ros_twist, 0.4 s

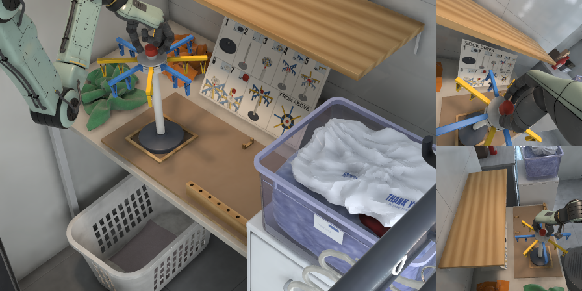R 474 269 355, 0 0 -100, 92 -38 0, 39, tips 19 26 149, 31 85 150, 8 84 150, -14 49 71. Camera 22 -1264 1437, 28 68 -68, 91 -41 -3

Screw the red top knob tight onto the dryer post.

twist: {linear: {x: 0.000, y: 0.001, z: 0.000}, angular: {x: 0.01, y: 0.02, z: 0.31}}
gripper: {position: 0.041}
thumb: {thumb_x: -0.001, thumb_y: 0.006, thumb_z: 0.000}
index: {index_x: 0.002, index_y: -0.003, index_z: 0.000}
middle: {middle_x: 0.000, middle_y: -0.004, middle_z: 0.000}
ring: {ring_x: 0.000, ring_y: -0.002, ring_z: 0.013}
